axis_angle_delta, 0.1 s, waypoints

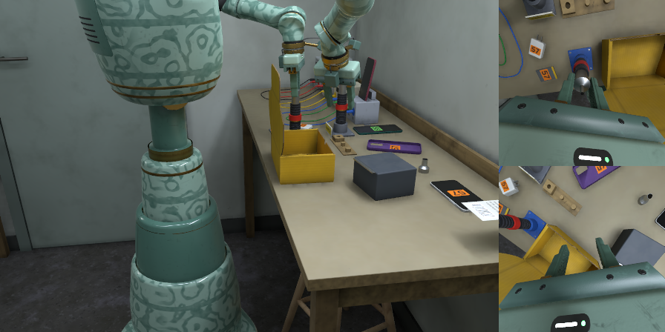R 406 -247 1012, 31 14 -94, 42 -91 1, 51. L 416 -34 1001, 5 -4 -100, -73 -68 0, 28. Base. Camera -441 -1150 1346, 48 79 -39, 85 -53 -3

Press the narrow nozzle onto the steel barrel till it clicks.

right position: 0.1 0.0 0.0; rotation: 0.32 -0.15 0.93 0.3
left position: 0.0 0.0 0.2; rotation: -0.59 -0.19 0.79 0.5; gripper: 1.8
base: 0.0 0.0 0.0
